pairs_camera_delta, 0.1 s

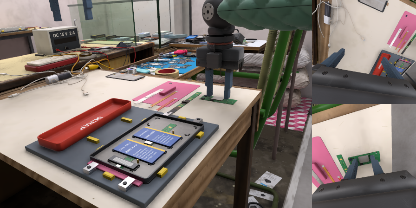R 168 -30 677, 6 93 37, 82 16 -55, 38. L -234 -246 701, 6 93 37, 88 13 -46, 110. Camera 253, -6 -93 -37

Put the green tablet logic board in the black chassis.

R: position x=-1 y=+7 z=+2 rotation rx=+0.1 ry=-0.1 rz=+0.0 | L: position x=+0 y=+1 z=+0 rotation rx=+0.1 ry=+0.0 rz=+0.0
